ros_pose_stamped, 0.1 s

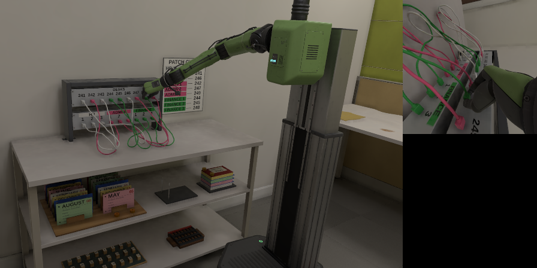R 416 -697 963, 8 -77 -64, 99 10 1, 4, tips 16 33 124, 16 58 126, 7 45 63, -10 43 55. Base. Camera 1039 1068 1352, -46 -83 -30, -88 47 7
pose: {position: {x: 0.4163, y: -0.6969, z: 0.9635}, orientation: {x: 0.608, y: 0.670, z: -0.283, w: 0.319}}
gripper: {position: 0.0035}
thumb: {thumb_x: 0.0158, thumb_y: 0.0329, thumb_z: 0.1240}
index: {index_x: 0.0161, index_y: 0.0579, index_z: 0.1257}
middle: {middle_x: 0.0066, middle_y: 0.0450, middle_z: 0.0626}
ring: {ring_x: -0.0099, ring_y: 0.0430, ring_z: 0.0555}
base: {forward: 0.0000, left: 0.0000, turn_left: 0.000}

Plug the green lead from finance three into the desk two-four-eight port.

pose: {position: {x: 0.4155, y: -0.6994, z: 0.9631}, orientation: {x: 0.609, y: 0.669, z: -0.284, w: 0.318}}
gripper: {position: 0.0000}
thumb: {thumb_x: 0.0208, thumb_y: 0.0664, thumb_z: 0.1080}
index: {index_x: 0.0231, index_y: 0.0249, index_z: 0.1077}
middle: {middle_x: 0.0066, middle_y: 0.0448, middle_z: 0.0631}
ring: {ring_x: -0.0099, ring_y: 0.0430, ring_z: 0.0554}
